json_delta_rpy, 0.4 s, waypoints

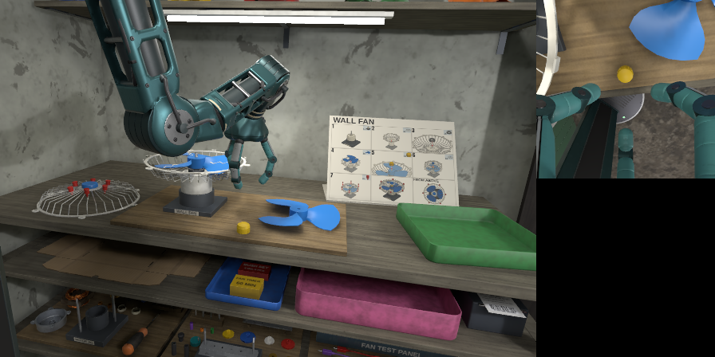R 395 174 148, 0 0 -100, 16 -99 0, 63, tips 0 -40 153, 35 20 152, -35 20 152. Base. Camera 15 -513 370, 52 81 -27, 85 -53 5

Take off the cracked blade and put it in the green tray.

{"arm": {"position": {"x": -8.0, "y": 47.3, "z": 59.8}, "rotation": {"roll": -0.2, "pitch": 0.5, "yaw": 8.6}, "thumb": {"thumb_x": 0.0, "thumb_y": -0.1, "thumb_z": 0.0}, "index": {"index_x": -0.1, "index_y": 0.5, "index_z": -0.1}, "middle": {"middle_x": -0.4, "middle_y": -0.2, "middle_z": -0.3}}, "base": {"forward": -0.1, "left": 0.0, "turn_left": 0.0}}
